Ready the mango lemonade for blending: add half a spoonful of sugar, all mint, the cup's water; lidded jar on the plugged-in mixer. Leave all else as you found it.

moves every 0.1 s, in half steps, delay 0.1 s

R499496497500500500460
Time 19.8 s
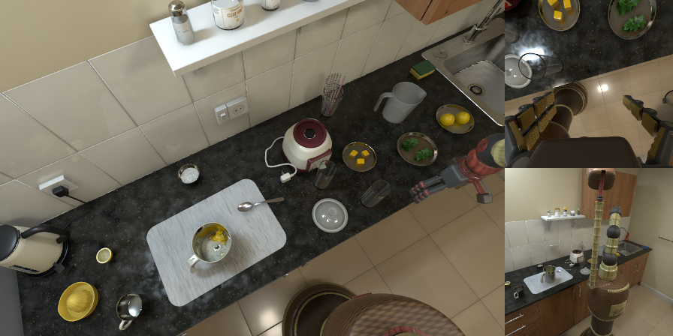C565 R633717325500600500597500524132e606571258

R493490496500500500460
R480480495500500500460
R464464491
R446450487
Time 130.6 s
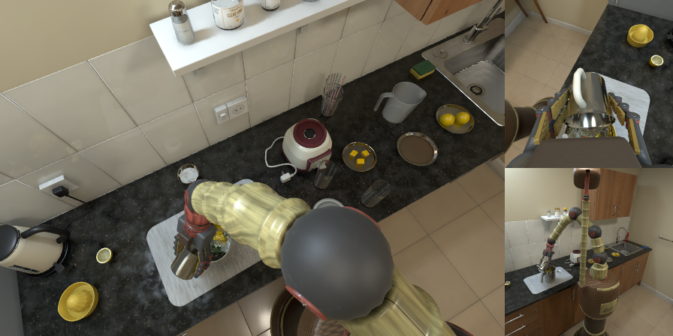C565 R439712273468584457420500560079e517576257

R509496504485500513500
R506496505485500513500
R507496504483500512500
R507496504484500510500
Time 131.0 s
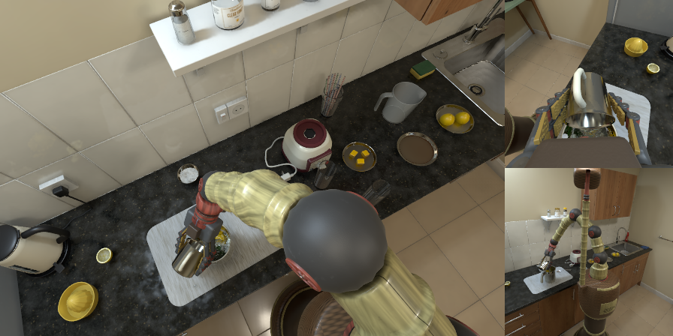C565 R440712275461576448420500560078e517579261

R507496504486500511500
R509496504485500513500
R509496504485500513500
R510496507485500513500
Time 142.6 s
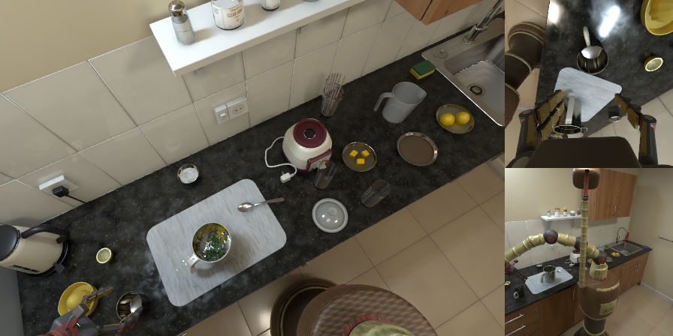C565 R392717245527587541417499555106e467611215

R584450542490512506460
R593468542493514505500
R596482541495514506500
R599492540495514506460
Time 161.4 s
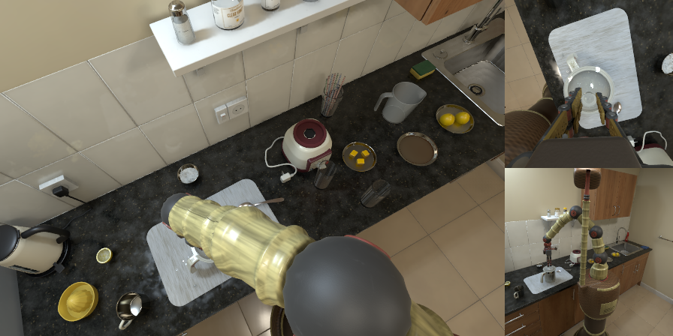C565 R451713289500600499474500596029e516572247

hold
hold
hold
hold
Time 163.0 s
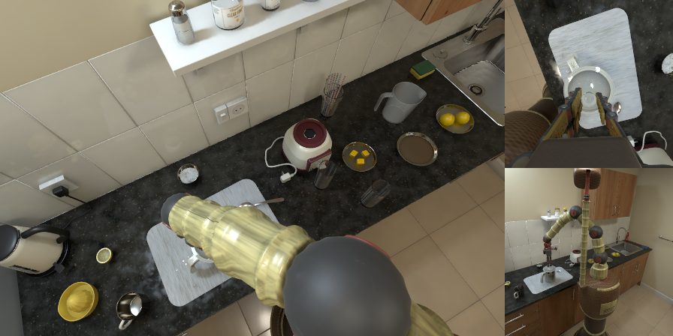C565 R451713289500600500474500596029e516572247

hold
hold
hold
hold
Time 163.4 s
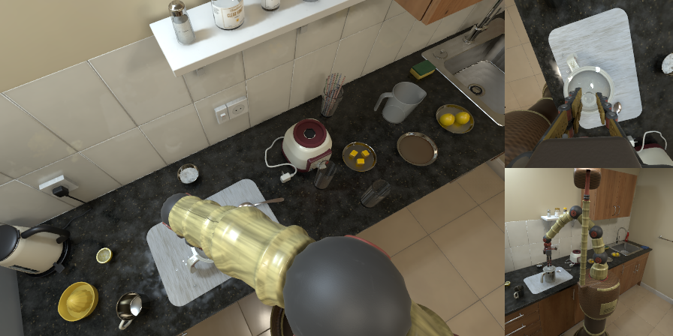C565 R451713289500600500474500596029e516572247

hold
hold
hold
hold
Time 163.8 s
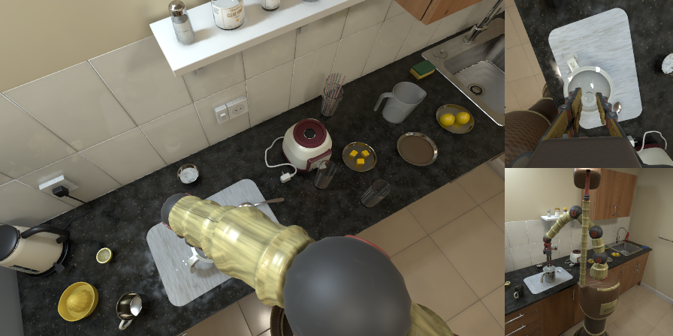C565 R451713289500600500474500596029e516572247

hold
hold
hold
hold
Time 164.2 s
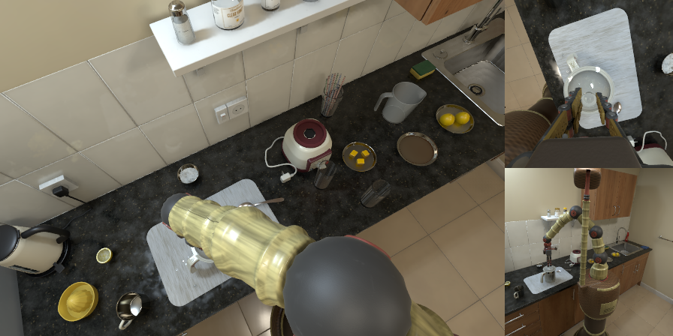C565 R451713289500600500474500596029e516572247

hold
hold
hold
hold
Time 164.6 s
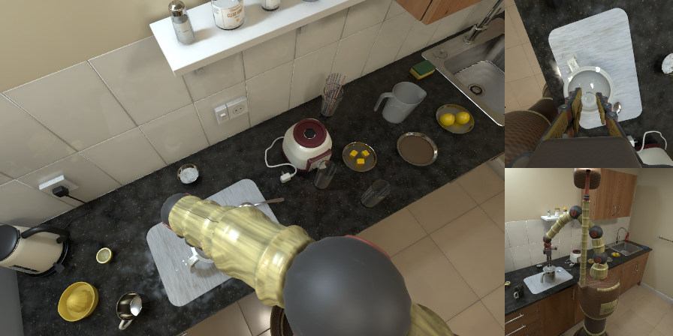C565 R451713289500600500474500596029e516572247

hold
hold
hold
hold
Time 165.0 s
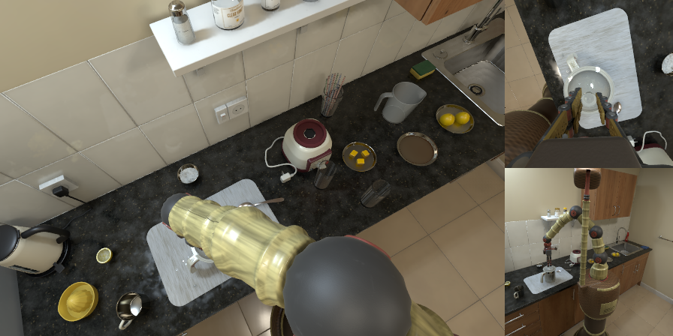C565 R451713289500600500474500596029e516572247

R503496499
hold
hold
hold
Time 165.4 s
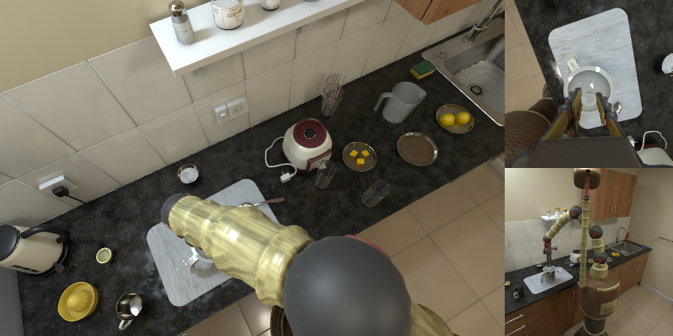C565 R451713289500600500474500596029e516572247

hold
hold
hold
R503496499500500500500
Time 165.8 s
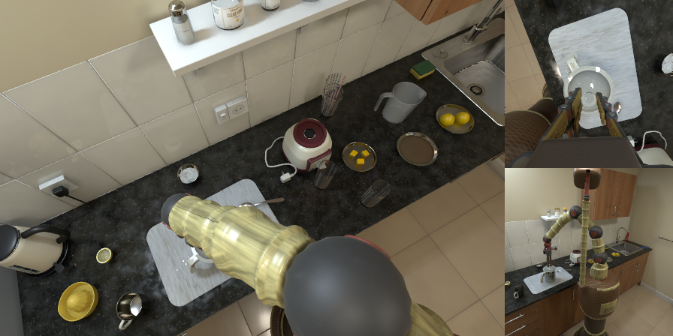C565 R451713289500600500474500596029e516572247

R503496499500500500531
hold
R504496497
hold
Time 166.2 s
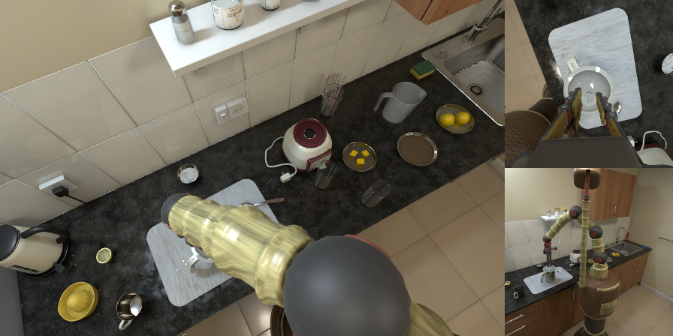C565 R451713289500600500474500596029e516572247

hold
hold
hold
hold
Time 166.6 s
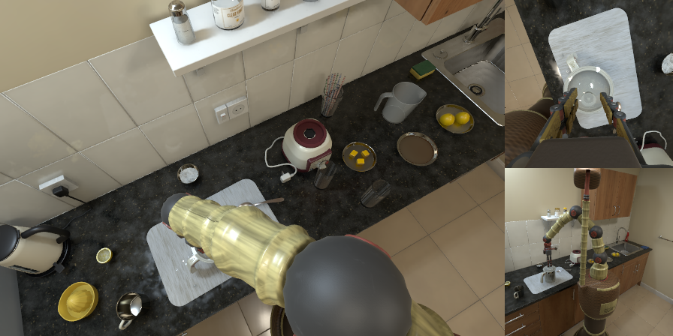C565 R451713289500600500474500596057e516571247

R504496497500500500540
R505490498502500501540
R507478499502500501540
R517470502499500506540
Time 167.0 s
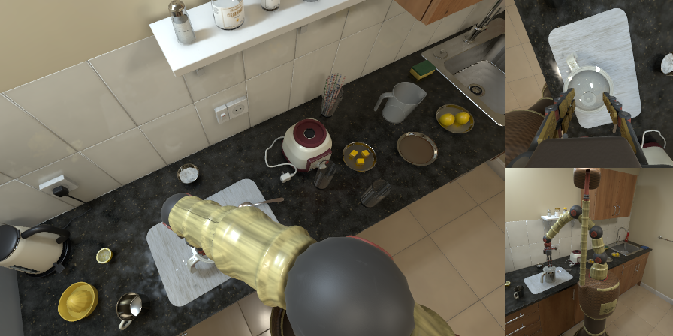C565 R451711289500600500474500596061e517570246

R530468506496500518540
R543482508491500527540
R547498508491500531540
R547510510490500533540
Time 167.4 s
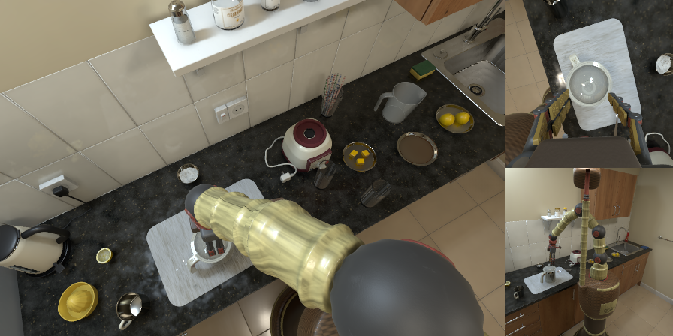C565 R458707291485599496474500596087e526566245

R544512511489500535540
R542512510491500536500
R543512508491500536500
R538516508491498536500
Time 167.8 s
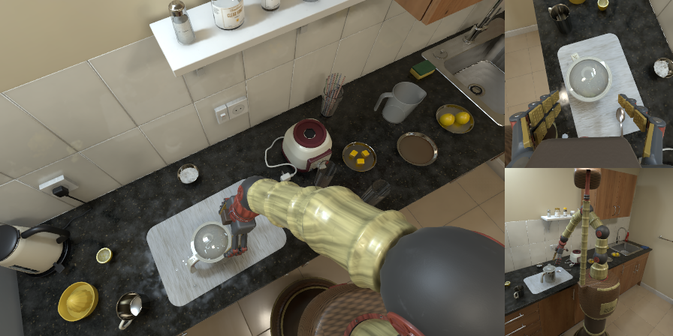C565 R469711293457590488474501597126e540568249

R530524506492498534500
R520536505492500534500
R508544502491500536500
R500552500493500537500
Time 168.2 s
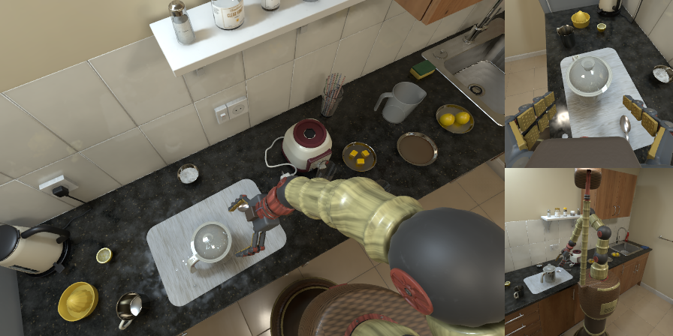C565 R473719295436574481473501596132e543579258

R496554498495502533500
R496546496494502526500
R498532495495500520500
R500516496498500513500
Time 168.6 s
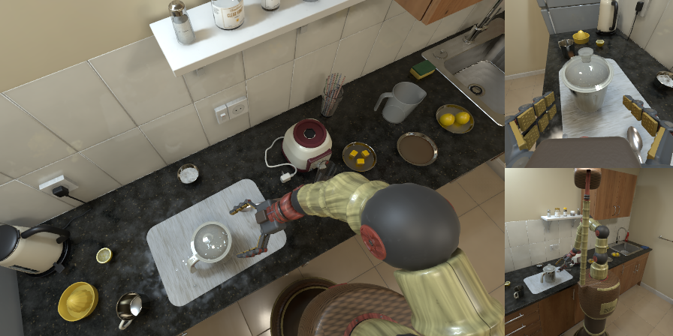C565 R472730295422559478474500596132e543594269

R502504496
hold
hold
hold
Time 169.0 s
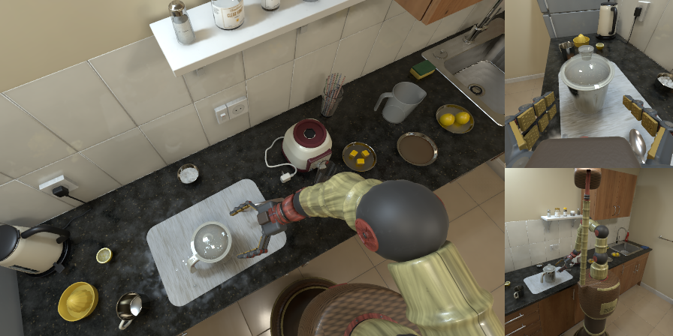C565 R472731295421557479474499596132e543595270

hold
hold
hold
hold
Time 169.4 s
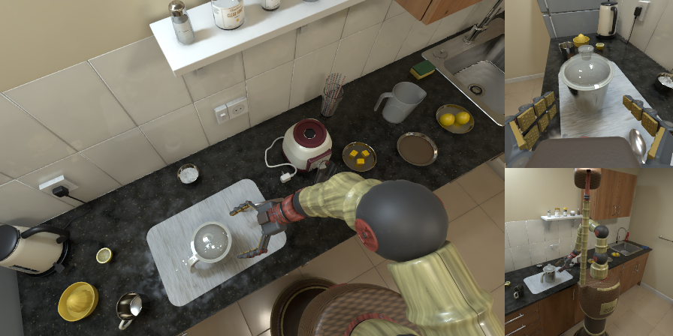C565 R472731295421557479474500596132e543595270

hold
hold
hold
R492506494
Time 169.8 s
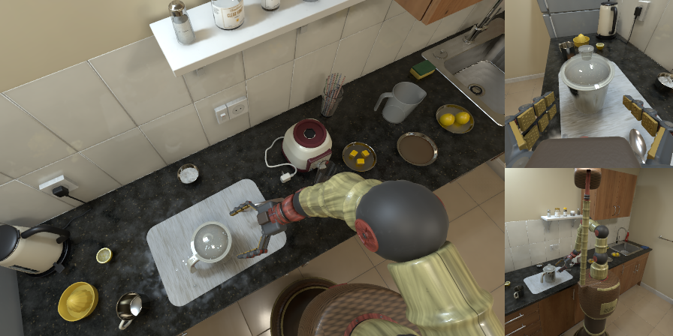C565 R472731295421557479474500596132e543595270

R480514490
R470520488
R466522488500500500500
R464524487
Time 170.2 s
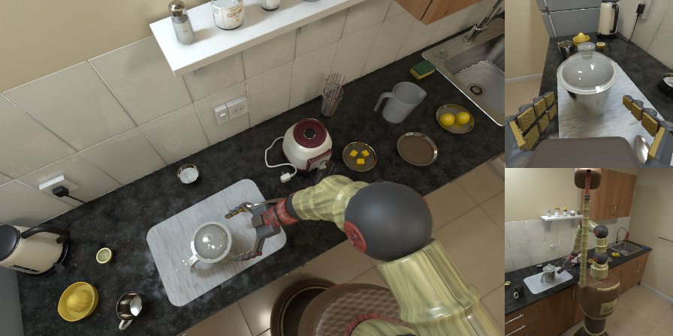C565 R465736293421557478474500596132e538599271

R466524488
R470520489
R474518489
R476514490
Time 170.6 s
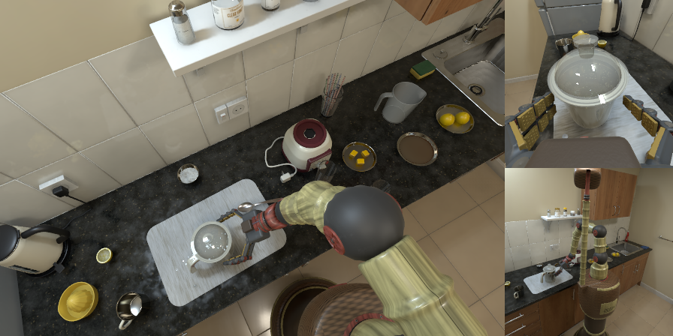C565 R458741291421557478473500596132e534603272

R478514491
R478516491
R478516491
R479514492
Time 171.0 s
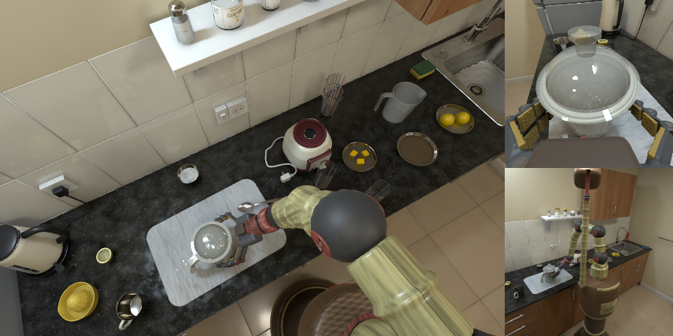C565 R452745289421557478473500596132e528608272

R481510493e479514507
R491502496e486510506
R499498497e494506504
Re496506503
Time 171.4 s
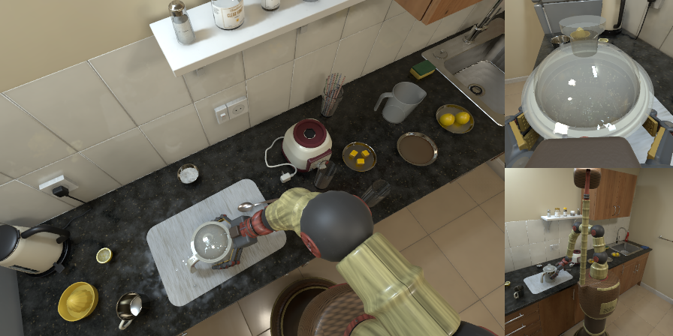C565 R449747288421557478473500596132e526609272

hold
hold
hold
hold
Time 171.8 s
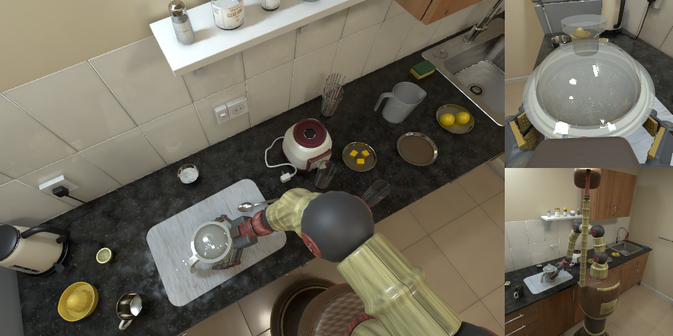C565 R449747288421557478474500596132e526610272

R503496499500500500460
R503496499500500500460
R503496499500500500460
hold
